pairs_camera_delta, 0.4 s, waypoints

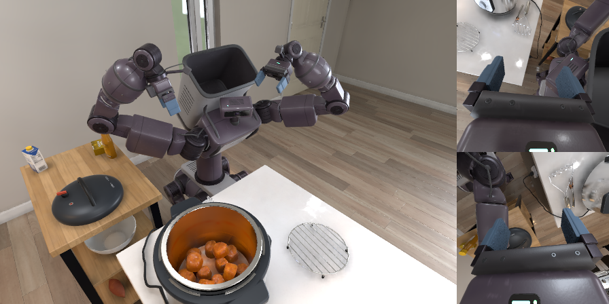R -201 -158 911, 29 79 54, 43 39 -81, 94. L 159 -267 1043, -55 82 -15, -74 -39 55, 94. Camera 800, -1 -81 -58

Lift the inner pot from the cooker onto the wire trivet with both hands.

R: position x=+14 y=+72 z=-96 rotation rx=-0.5 ry=+21.9 rz=+4.4 grip=-40 | L: position x=-7 y=+46 z=-75 rotation rx=+13.6 ry=-11.5 rz=+2.1 grip=-40
